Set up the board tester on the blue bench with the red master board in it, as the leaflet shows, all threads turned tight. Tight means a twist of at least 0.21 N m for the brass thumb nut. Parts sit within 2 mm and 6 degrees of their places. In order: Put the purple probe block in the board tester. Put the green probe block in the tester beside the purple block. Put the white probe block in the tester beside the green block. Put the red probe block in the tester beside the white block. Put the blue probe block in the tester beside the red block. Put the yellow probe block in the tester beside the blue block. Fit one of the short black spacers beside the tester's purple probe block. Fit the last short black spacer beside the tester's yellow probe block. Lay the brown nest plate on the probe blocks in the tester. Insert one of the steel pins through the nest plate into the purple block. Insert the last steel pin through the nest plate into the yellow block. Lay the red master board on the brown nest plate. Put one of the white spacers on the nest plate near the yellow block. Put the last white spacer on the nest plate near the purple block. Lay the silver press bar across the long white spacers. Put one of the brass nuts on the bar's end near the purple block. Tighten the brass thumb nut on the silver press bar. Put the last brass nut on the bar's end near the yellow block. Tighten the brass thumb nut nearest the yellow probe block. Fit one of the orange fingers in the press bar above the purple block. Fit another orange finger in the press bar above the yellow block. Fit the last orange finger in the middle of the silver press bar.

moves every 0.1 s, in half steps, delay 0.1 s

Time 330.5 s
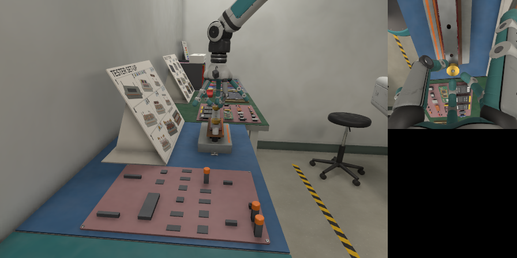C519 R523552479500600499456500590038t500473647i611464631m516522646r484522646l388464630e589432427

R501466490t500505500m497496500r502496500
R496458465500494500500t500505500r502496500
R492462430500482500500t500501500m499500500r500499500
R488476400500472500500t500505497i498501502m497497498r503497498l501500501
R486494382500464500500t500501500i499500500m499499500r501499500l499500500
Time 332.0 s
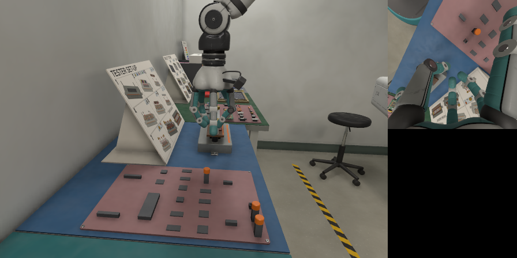C519 R513550403500600500405500530024t500480647i613463629m512516646r488517647l388464630e589420393

R490542410497472500500
R493560438497484500500
R499564467
R500552487
R501530498
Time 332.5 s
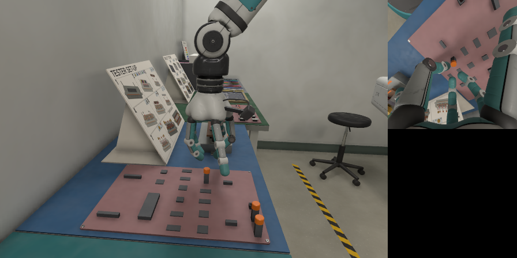C519 R510563382501600500400501508025t500479646i613463629m512516646r488517647l387463629e580426384

hold
hold
hold
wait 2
R503498503
hold
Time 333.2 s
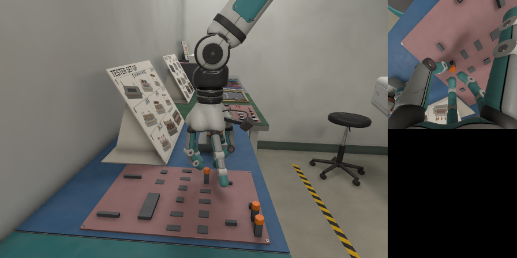C519 R510567382500600499400500509025t500479646i613463629m512516646r488517647l387463629e578428384

hold
R502500501
R502512501
R500522500
R503518500
hold
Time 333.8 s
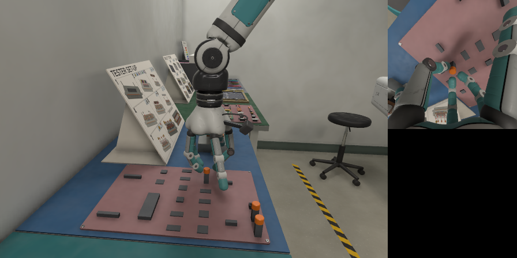C519 R510570382500600499400500509025t500479646i613463629m512516646r488517647l387463629e577430384

hold
R502498501
Rt500504501m498497500r502497500
R502498501
Rt500505500
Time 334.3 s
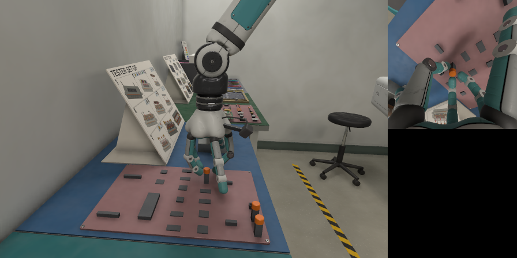C519 R510571382500600499400500509022t500481647i613463629m511515647r489516647l387463629e576430384

Rt500506499m498497500r502497500
Rm498497500r502497500
Rm498497500r502497500
Rt500503500r502497500
Rt500505499m498497500
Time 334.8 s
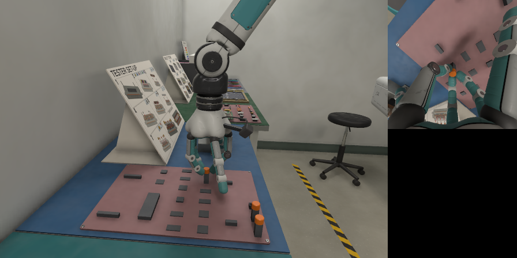C519 R510571382500600499400500509014t500486647i613463629m509512647r491512647l387463629e576430384

Rt500506499r502497500
Rt500507497r503496499
Rt500507496m496495498r505495497
Rt500505496m495494497
hold
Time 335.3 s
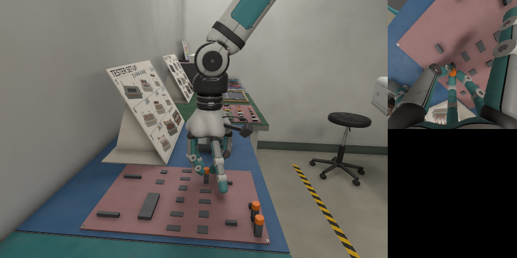C519 R510570382500600499400500509012t500487648i613463629m509512649r492512649l387463629e576430384

R503496500
R503482500
R502464501
R503446503
R505436504
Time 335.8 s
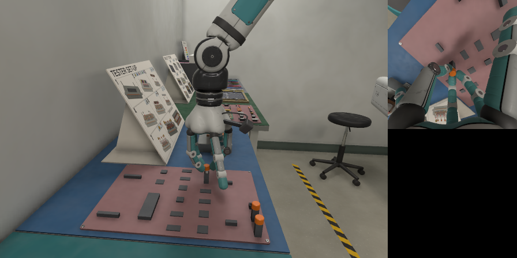C519 R510566382500600499400500509012t500487647i613463629m509511648r492511648l387463629e580427384

R504426514
R505424528
R510436562
R515456592
R517472612
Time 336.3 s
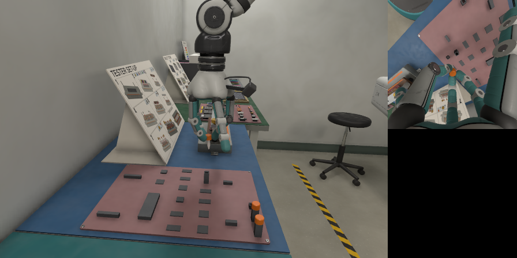C519 R511548392500600499400500509012t500487647i613464629m509511648r492511648l387463629e590419389

R516480619
R518484621503500500500
R519484622
R519482622
R519482622
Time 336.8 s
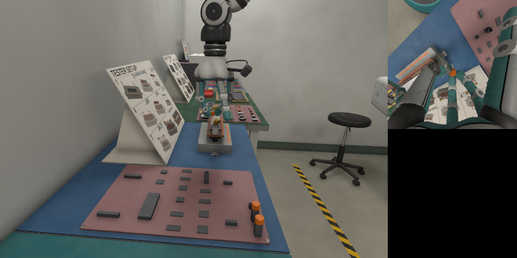C519 R515544421500600500400500509012t500487647i613464629m509511648r492511648l387463629e593418399

R519484619
R519484619
R518486621
R519490616
R516508601
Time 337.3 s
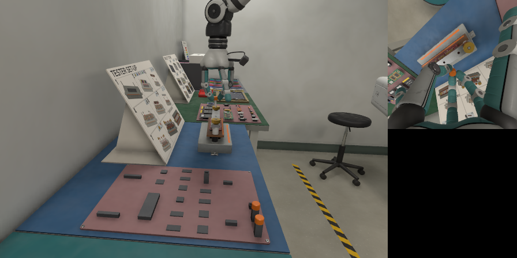C519 R520539457500600500400500509012t500487647i613464629m509511648r492511648l387463629e594422414

R515528581
R508538549
R504534520
R502520501
hold
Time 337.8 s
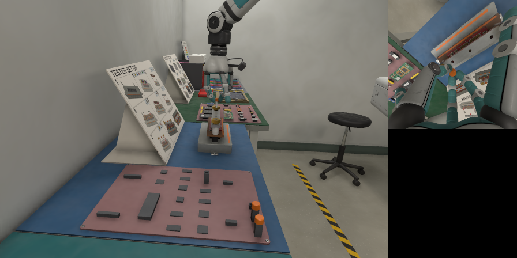C519 R522547472500600500400500509012t500487647i613464629m509511648r492511648l387463629e591428422

R501498498
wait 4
R501498498
hold
hold
hold
R506502500496500507500
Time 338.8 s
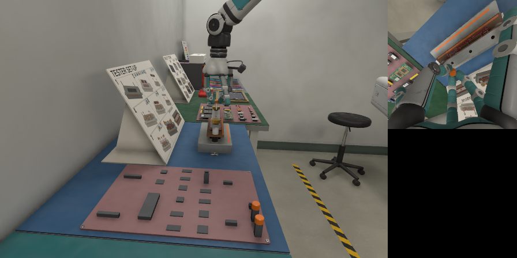C519 R522547471500600500400500509012t500487647i613464629m509511648r492511648l387463629e591428421

R507506501494500513500
R506506502497500510500
R503504500
R501504498
hold
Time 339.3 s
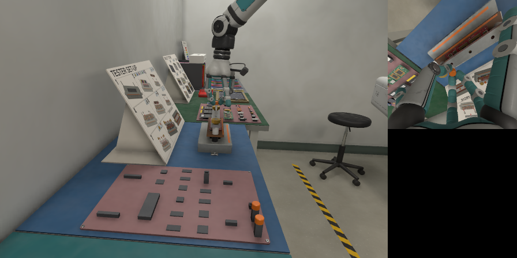C519 R522549471494600498401494509012t500487647i613464629m509511648r492511648l387463629e592427422

R503500500
R503502500
R503504500
R502506501
R502510501
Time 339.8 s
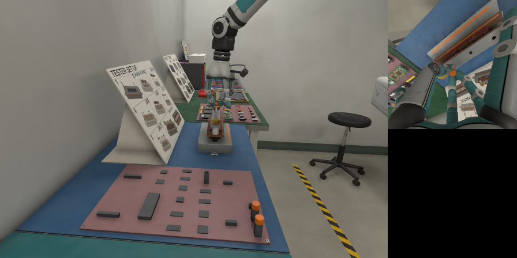C519 R522550471494600498401494509012t500487647i613464629m509511648r492511648l387463629e592428423

R503516500
R501518498
R501518498
R503512500
R503508500
